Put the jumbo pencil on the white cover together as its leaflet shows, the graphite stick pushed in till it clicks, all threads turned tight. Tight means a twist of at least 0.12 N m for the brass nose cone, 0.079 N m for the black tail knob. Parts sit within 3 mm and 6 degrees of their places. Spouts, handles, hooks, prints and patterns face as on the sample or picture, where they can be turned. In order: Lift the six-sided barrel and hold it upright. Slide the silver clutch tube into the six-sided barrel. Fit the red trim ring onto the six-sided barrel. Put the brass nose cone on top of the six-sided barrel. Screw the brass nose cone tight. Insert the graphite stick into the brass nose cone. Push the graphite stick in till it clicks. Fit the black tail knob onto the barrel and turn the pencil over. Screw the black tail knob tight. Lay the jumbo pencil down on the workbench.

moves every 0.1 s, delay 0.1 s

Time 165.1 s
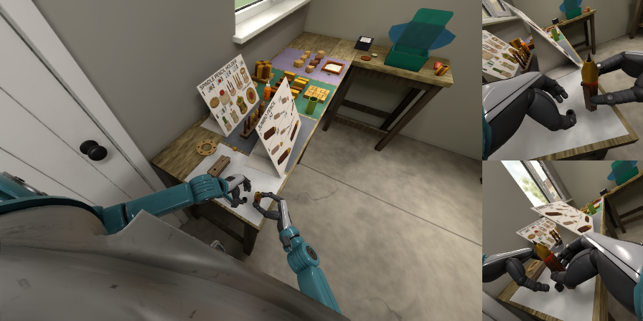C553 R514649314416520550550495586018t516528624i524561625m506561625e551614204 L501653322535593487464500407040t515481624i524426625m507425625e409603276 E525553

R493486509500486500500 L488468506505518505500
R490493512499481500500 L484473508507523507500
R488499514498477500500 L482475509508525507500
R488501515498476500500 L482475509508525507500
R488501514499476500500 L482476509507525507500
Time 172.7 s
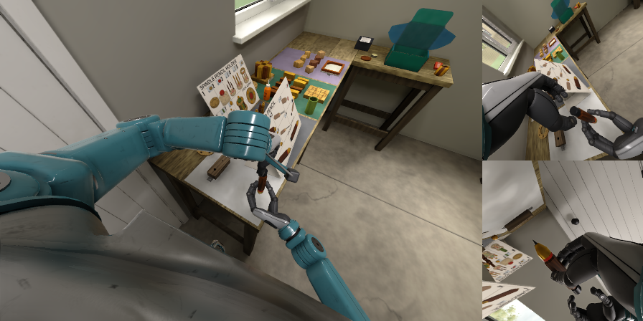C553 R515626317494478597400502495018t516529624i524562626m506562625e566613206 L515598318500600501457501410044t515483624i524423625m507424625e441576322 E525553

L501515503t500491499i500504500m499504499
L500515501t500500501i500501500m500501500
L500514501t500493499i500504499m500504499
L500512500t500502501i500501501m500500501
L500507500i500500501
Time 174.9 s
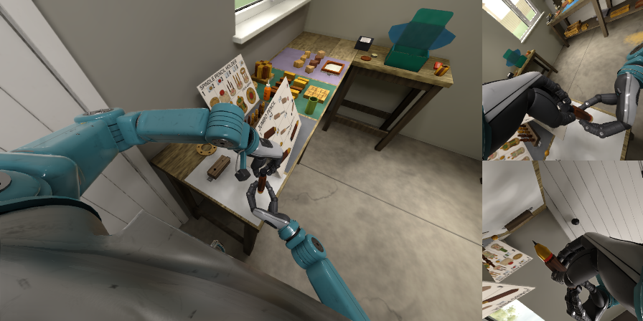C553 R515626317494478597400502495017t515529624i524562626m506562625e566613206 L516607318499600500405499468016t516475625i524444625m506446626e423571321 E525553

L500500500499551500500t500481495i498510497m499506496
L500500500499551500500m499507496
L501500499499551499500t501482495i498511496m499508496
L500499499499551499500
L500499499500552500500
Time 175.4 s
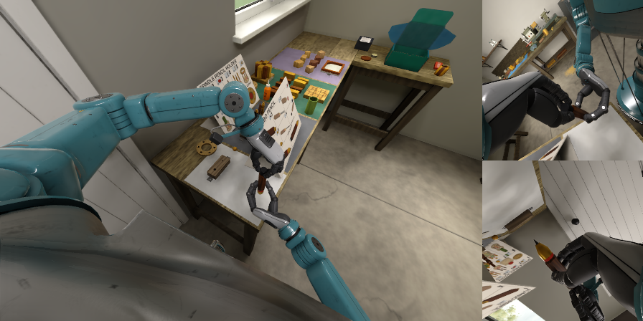C553 R515626317494478597400502495017t515529624i524562626m506562625e566613206 L516607318500600499417500555012t515472624i525446626m506445625e426564325 E525553

L499500499500552500500
L499500499500551500500
L499500500500551500500
L499500500500551500500e545489501
Ri498489496 L500500500501552500500e542477502
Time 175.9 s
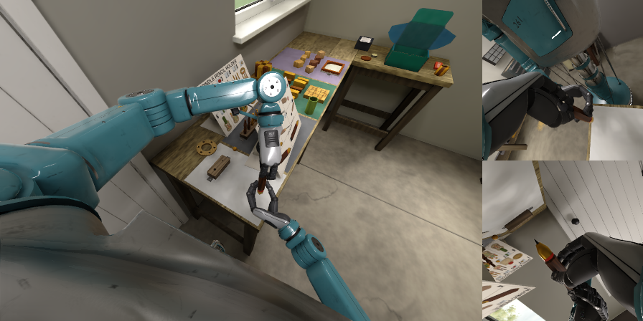C553 R515626317495478597400502495017t515529624i524562626m506562625e566613206 L515607317500600499494501600012t515472624i525446625m505445625e447563328 E525553

L500499500501552500500e540464503
L499499501501546500500e534462501
L499499502501537500500e526468499
L499499501501525500500t501485496i497509497m500507497e517479498
Lt501488497i497508497m500506497
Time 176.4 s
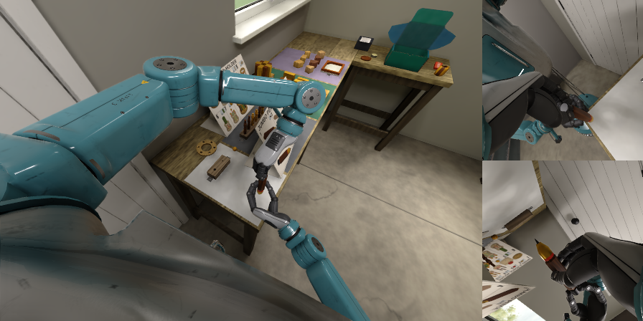C553 R515626317495478597400502495017t516529624i523562626m506562625e565613206 L515607318500600499567501574012t515472624i525446626m505445625e465548328 E525553

L500500501500503500500
hold
hold
L501499499500498500500t500490498i498506498m500504498e500496500
L501499499500496500500t500497499i499502499m500501499e499493501
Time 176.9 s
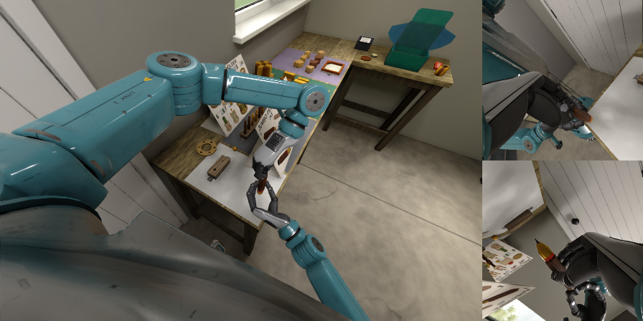C553 R515626317494478597400502495017t516529624i523562626m506562625e565613206 L515608318500600499571501570012t515473624i524445626m506445625e467547328 E525553

L500499500501492500500t500501500i500499500m500499500e497491502
L500500500500486500500t500501500i500499500m500499500
L500499500500474500500t500502500i500499500m500498500
L500500500500463500500t500502500i500498500m500498500e475502506
L501500500500455500500t500505499i500493499m500493499
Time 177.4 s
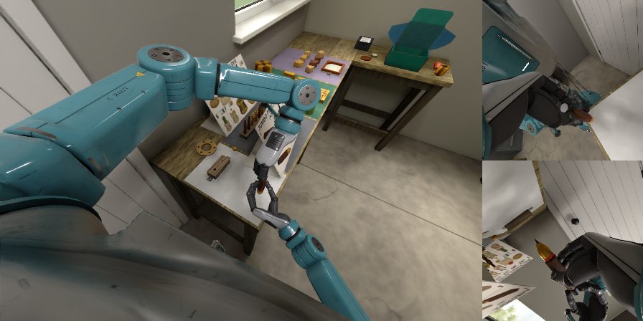C553 R515626317494478597400502495017t516529624i523562626m506561625e566613206 L515607318499600500547501588017t515475624i524443626m506442626e464545329 E525553

L501500500500450500500t500509500i500484499m500484499
L501501500500448500500t500507500m500483499
L500500500500448500500t500503500i499490500m500491500
L500500500500449500500t500498500e453497499
L501500500500449500500t500497500m501502500
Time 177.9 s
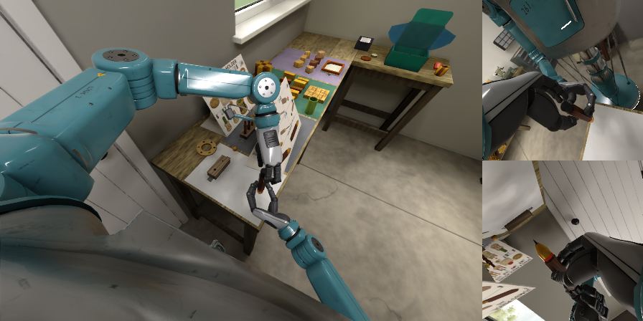C553 R515626317494478597400502495017t516529624i524562626m506562625e565613206 L515608318499600500459500591041t515482624i524427625m506425625e443546332 E525553

L501500501500451500500e463487496
L500500501500453500500
L500500501500458500500t500499500
L501500500500463499500
L501500500500466499500e494484498
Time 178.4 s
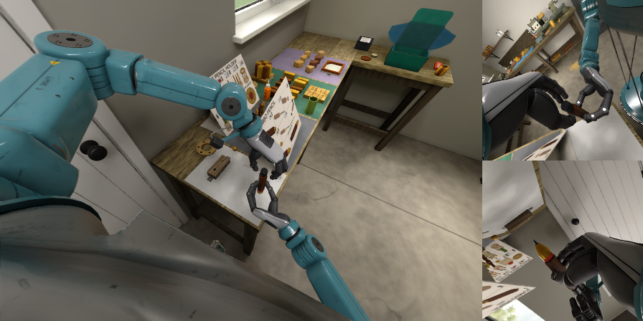C553 R515626317494478597400502495017t516529624i524562626m506562625e566613206 L516607318499600500405499532038t515480624i523427625m507427625e426539330 E525553

L500500500500466500500
L500500500500464500500
Rt500520493 L500500501500462500500
L501499502500457500500
L501499502500452500500
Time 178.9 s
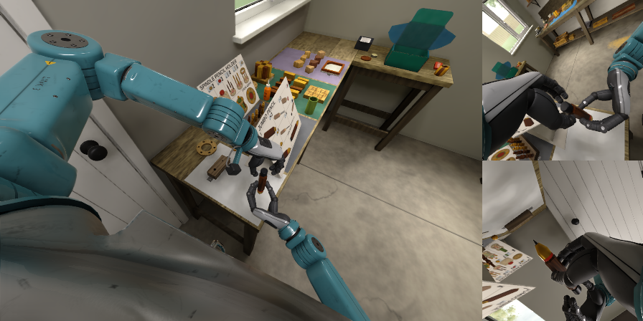C553 R515626317494478597400502495017t515529624i523561626m506562625e566613206 L515608318499600499405499468037t515479624i523427625m507427625e424539329 E525553

L501499502501448499500e534516506
L500499502501448500500
L500500501501455500500
L499501500501465500500
L499500500501479501500e522505500
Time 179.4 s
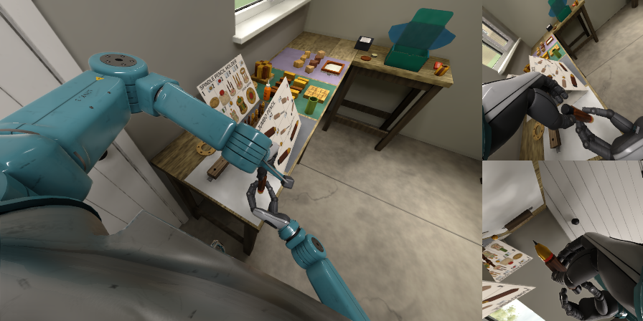C553 R515626317494478597400502495017t515529624i523561625m506562625e565613206 L515607319500600499462500408037t515479624i523427625m507427625e440548331 E525553

L500500500500492501500
hold
hold
hold
L499500500500501500500t500496500i500504500m500504500
L499500500500502500500
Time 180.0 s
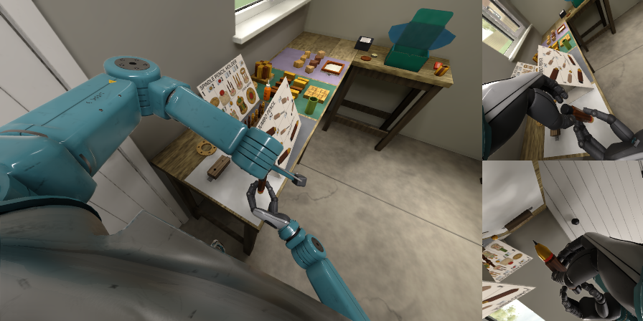C553 R515626317494478597400502495017t515529624i523561625m506562625e565613206 L515607319500600500474499404037t515479624i523427625m507427625e446550331 E525553

L499500500500502500500t500496500i500505500m500504500
L500500499500503500500t500496500i500505500m500504500
L500500499500505500500t500496500i500505500m500504500
L500500500500508500500t500496500i500505500m500504500
L500500501500517500500t500496500i500505500m500504500
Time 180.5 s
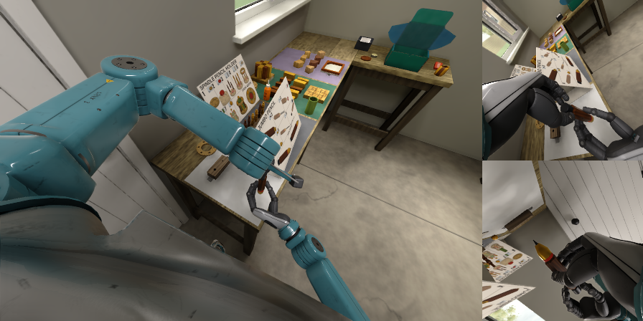C553 R515626317494478597400502495017t515529624i523561625m506562625e565613206 L515607319500600500468499405025t515474624i523434625m507433625e444549331 E525553

L501500500500528500500t500496500i500505500m500504500e474489500
L500500500500541500500t500501500i500505500m500504500
Rt502520494 L500500499499549500500i500505500m500504500
L500500499499553500500i500505500m500499500e464481494
L500500499499553499500i500505500e479473495
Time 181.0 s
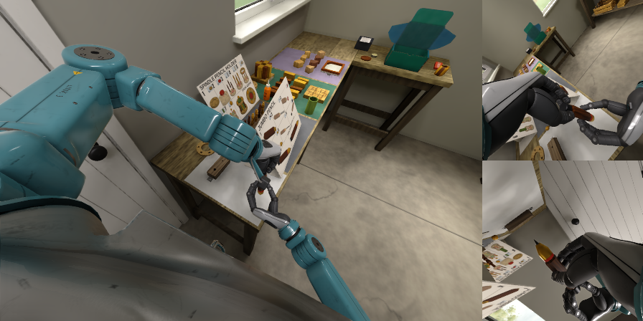C553 R515626317494478597400502495017t515529624i524561625m506562625e566613206 L515607318499600500422499437017t516472625i524441626m507439625e429544330 E525553

L501500500499545499500t500496499i500501499m500501500
L501499500499537499500t500489498i499503498m499505499
L500500500499533499500t501483495i499506497m499508497
L500499501500532499500t501483495i498508497m499508497e511488502
Re501501500 L501499500500531500500
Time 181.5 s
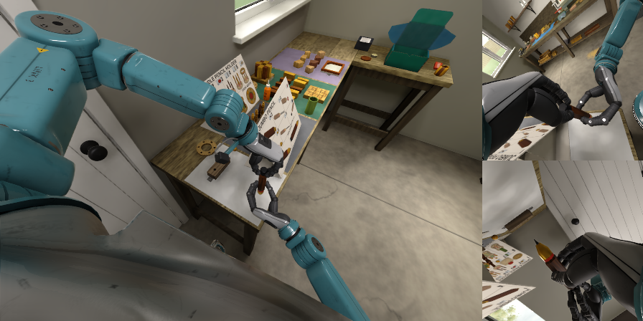C553 R515626317494478597400502495017t515529624i524561625m506562625e565613206 L515608318499600499401499510013t516469624i524444625m506440625e425533329 E525553

L501499499500531500500t500486496i498508497m500508497
L500499499500535500500
L499500499500543500500
L500499499499551499500
L500499499499554499500e542512504
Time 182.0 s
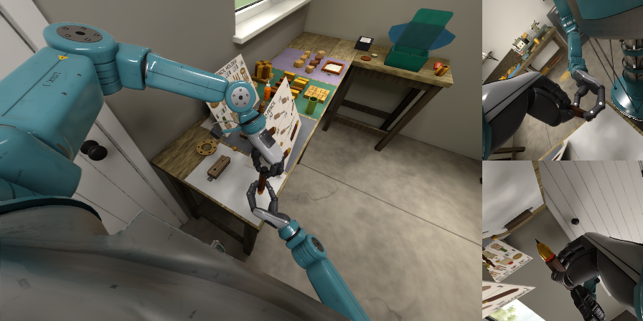C553 R515626317494478597400502495017t516529624i523561625m506561625e566613206 L515607318499600500425499566012t516469624i523444625m506441625e432539331 E525553

L500499499500554500500
L499499499501554500500
L499499499500555500500e547500495
L499499500501555500500
L499499501501552501500
